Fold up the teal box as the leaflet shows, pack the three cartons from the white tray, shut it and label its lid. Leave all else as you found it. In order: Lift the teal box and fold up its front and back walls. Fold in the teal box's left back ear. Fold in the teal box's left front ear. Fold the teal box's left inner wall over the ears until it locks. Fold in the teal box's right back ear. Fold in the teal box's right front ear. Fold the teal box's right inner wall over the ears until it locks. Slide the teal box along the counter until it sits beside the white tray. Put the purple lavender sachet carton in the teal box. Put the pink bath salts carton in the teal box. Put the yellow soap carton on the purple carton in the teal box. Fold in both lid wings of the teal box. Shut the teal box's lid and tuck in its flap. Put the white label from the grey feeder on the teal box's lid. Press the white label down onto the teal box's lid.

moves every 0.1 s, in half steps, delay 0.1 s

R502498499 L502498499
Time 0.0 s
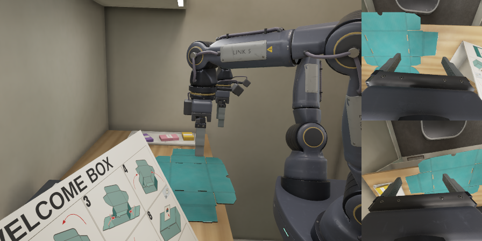C515 R539567499500600500493500400110e616493509 L515562418500600500493500400110e576495370

B496499502
B485495509
B471489517
B458485523
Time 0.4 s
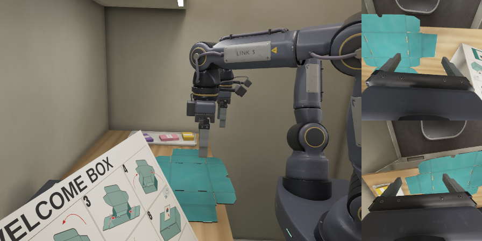C515 R544567498501600500495500400110e620493511 L521563417501600500496500400110e585495371

B451482527
B448480530
B451482528
B457484525
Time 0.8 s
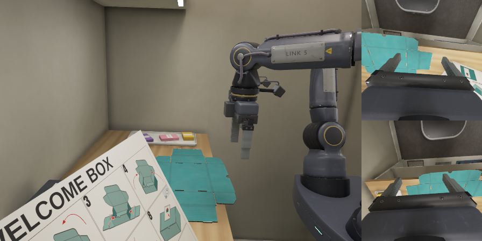C515 R561567499500600500504500400110e635493517 L545562415500600500504500400110e611495374

B465487520
B479493512
hold
hold
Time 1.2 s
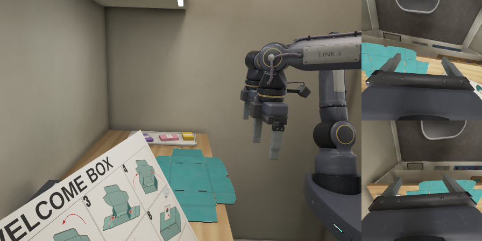C515 R569567499500600500508500400110e642493520 L557562415500600500508500400110e624495377

hold
hold
hold
hold
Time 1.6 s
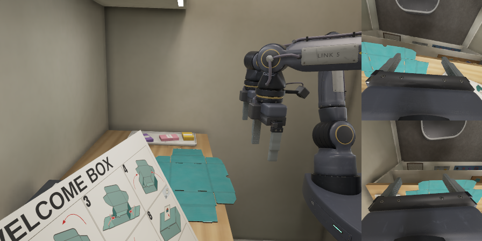C515 R568567499500600500508500400110e642493520 L556562415500600500508500400110e624495377

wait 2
R502494499 L502494499
R502484499e500486500 L502484499e500486500
R502472499e498470501 L502472499e500470500
R502460499e498458501 L502460499e500460500
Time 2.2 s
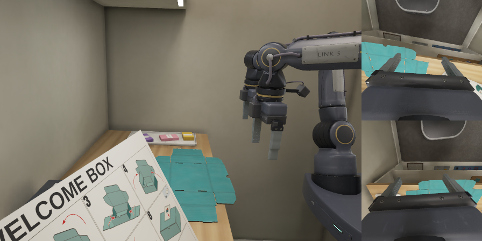C515 R568564499500600500508500400110e642490520 L556560415500600500508500400110e624492377

R502452499e500458500 L502452499e500458500
R502446499e500458500 L502446499e500458500
R502452499e500458500 L502452499e500458500
R502454499e500458500 L502454499e500458500
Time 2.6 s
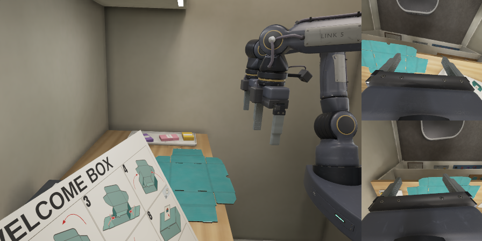C515 R568554498500600500508500400110e642481520 L556549415500600500508500400110e624482377

R502456499e500458500 L502456499e500460500
R502460499e500460500 L502460499e500460500
R502460499e500460500 L502462499e500460500
R502458499e500458500 L502458499e500458500
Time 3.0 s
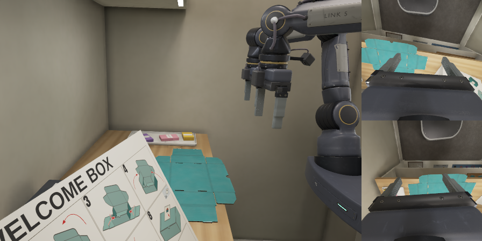C515 R568545499500600500508500400110e642472520 L556540415500600500508500400110e624473377

R504458499e500458500 L504458499e500460500
R504458499e500458500 L504458499e500458500
R502458499e498458501 L502458499e498460501
R502458499e498460501 L502458499e498460501
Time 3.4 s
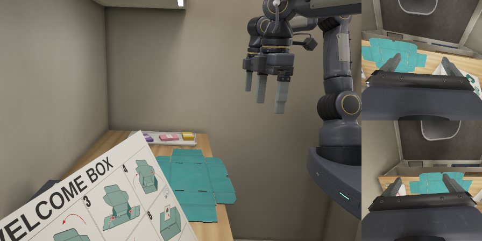C515 R568536499500600500508500400110e642463520 L556531415500600500508500400110e624464377

R502460499e498460501 L502460499e498460501
R502462499e498460501 L502460499e500460500
R502462499e498460499 L502462499e498460501
R502468499e498458499 L502468499e498460501
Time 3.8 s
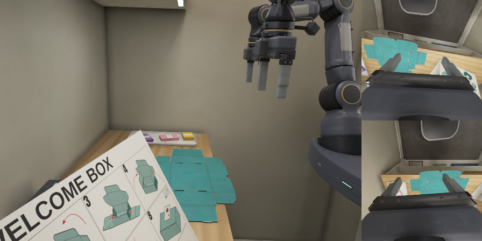C515 R568527499500600500508500400110e642454520 L556522415500600500508500400110e624455377

R503480497e498472499 L504482499e498472501
hold
R502498499
hold
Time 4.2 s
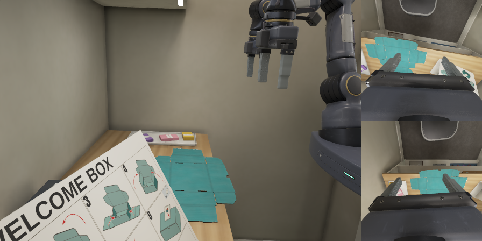C515 R568524498500600500508500400110e642450520 L556520415500600500508500400110e624452377

L502496499
hold
R495504491499504498460 L506500498502500501460
R472524462497516490460 L517508493507498504460
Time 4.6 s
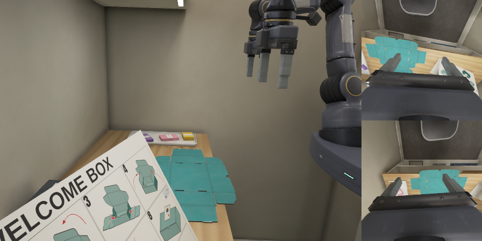C515 R568524498500600500507500400110e641450519 L556519415500600500508500400110e624452376

R450540437497526484460 L528514488510496507460
R441548426496530480500 L531516485513496509500
R444548429496530480500 L531514485515496508460
R447548432494530481500 L532514489515496508460
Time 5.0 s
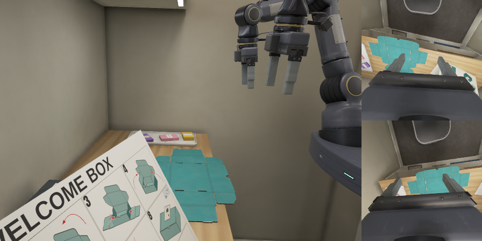C515 R557533485513599496488498401110e616453513 L561523412494599508510509401073e634450370

R448548436494530481500e397538470 L532516489513496509500
R449548440494532479460 L530516489513496509500
R452546443494532479470 L528516490515496508500
R455544446494530481500 L527516492514494506500
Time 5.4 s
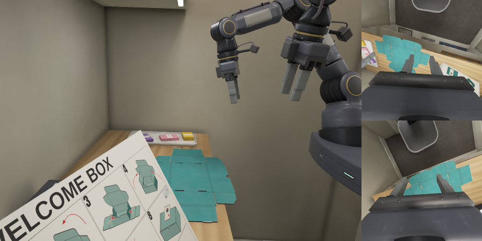C515 R545544471528595488465499406070e595463506 L567527410488597519512520403040e644449365

R458544448494528481500 L527516492514494506500
R459544452494530479500 L527516492514496506500
R460544455494530479500 L525516493515496508500
R464542461494528479500 L522518496515496508500
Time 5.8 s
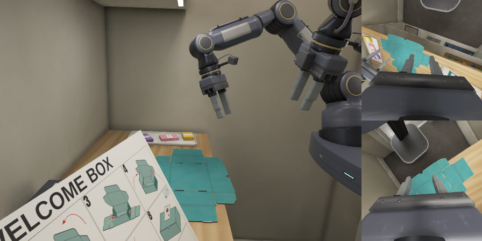C515 R535554460539589477445502416056e580476499 L572530408482594529514531406040e653450362

R466540462493528477500 L522518496514496506500
R467540466493530477500 L520518496514494504500
R471540471493530477500 L518518499514496504500
R474538474491528478500 L519520501514496506500
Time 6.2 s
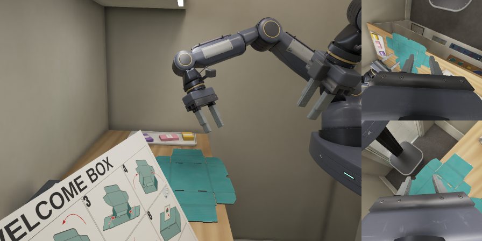C515 R527563452547580464429510430056e570492495 L577535407476589538516542411040e659451361

R477538478491528478500 L518522503516496506500
R480536483491528478500 L514520504516496504500
R482534487491528478500 L508520506516494504500
R483534492491528478500 L507522508516494504500
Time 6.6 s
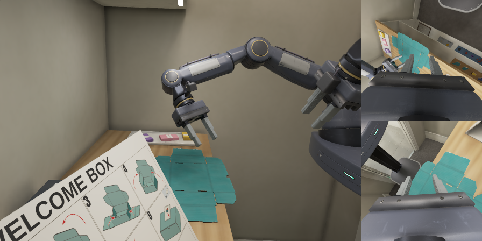C515 R522571448552569449419520445056e564507495 L579540408472583547517553417040e661451361

R488534495491526476500 L507522508515496502500
R492532500491526476500 L500524513515496500500
R493528504491526476500 L493524519515496500500
R495526510491528476500 L494526521516496499500
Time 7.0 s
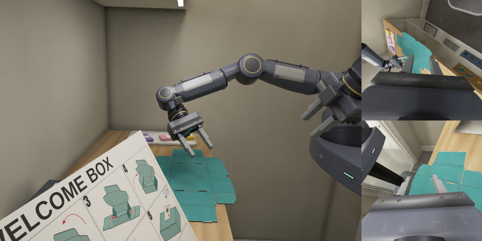C515 R519579447551555434414533461056e561520498 L579545410469577556520563425040e655450362

R500520515491526476500 L491524519516494499500
R503512518492524473500 L486526523515494500500
R504508522492524473500 L481528528515494500500
R506504527492524473500 L479528529514496498500
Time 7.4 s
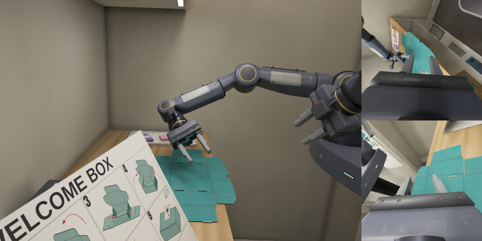C515 R519583450547541422416548475056e562526505 L576551415467570563523571433040e642450363

R509498531492522473500 L479528527514494498500
R511494532492522473500 L479528527513494500500
R513490536492522473500 L480530525513492502500
R514486542492522471500 L478532525513492502500
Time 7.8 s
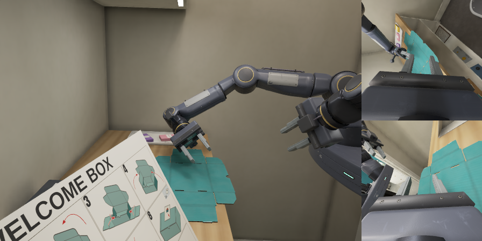C515 R520583457539527412424564486056e564525515 L571558421465564568526577442040e627454363

R517482543492522471500 L478532525511492503500
R520478546492522471500 L478532525511490503500
R520474548492520471500 L481532522509490504500
R521470552491520469500 L479534521509490504500
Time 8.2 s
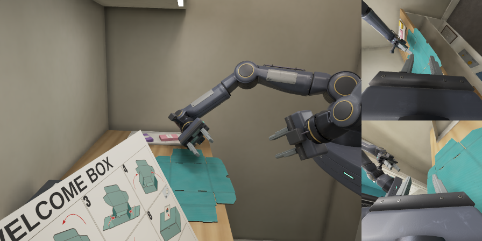C515 R524579467528513405438578493056e569521527 L566565427459557571529582451040e611461363

R524468553491520469500 L479534521510490505500
R524466555492520471500 L479534521508490506500
R525462557492520471500 L480534518508488506500
R528460561491520469500 L480536518508488506500
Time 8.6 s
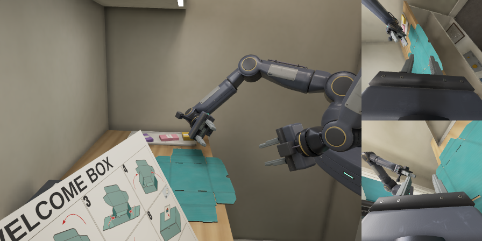C515 R528572479514502401457590496056e577514538 L561573432452551572529586458040e597470368

R529458562491518469500 L480536518508488506500
R529454564494518471500 L480536518506488507500
R531454564494520471500 L482534518506488507500
R534450567491520469500 L482536518506486507500
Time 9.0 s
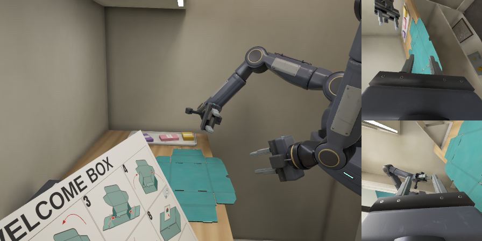C515 R534563493499495400478597495056e587504546 L556581436444545569529589466040e585482374

R535448571491520469500 L482538518506486507500
R533448570494518471500 L482536516506488507500
R530454560495516474500 L485530513506490507500
R518472532496510487500 L493516506503494503500
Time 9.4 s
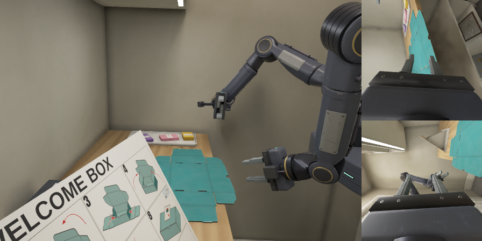C515 R541552509482492402500600491056e598493551 L552590440435539566527592473040e577494379

R508488512 L498506501501496502500
hold
hold
hold
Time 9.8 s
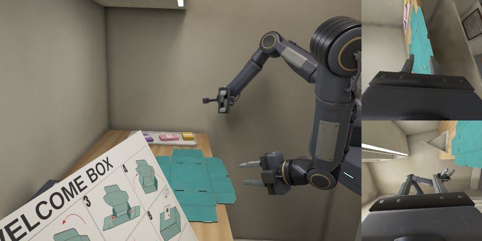C515 R542550512479491403504599490056e599492551 L551591441433537564527593474040e576496380

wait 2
R503498497
R505496494 L503498497
hold
L503498497
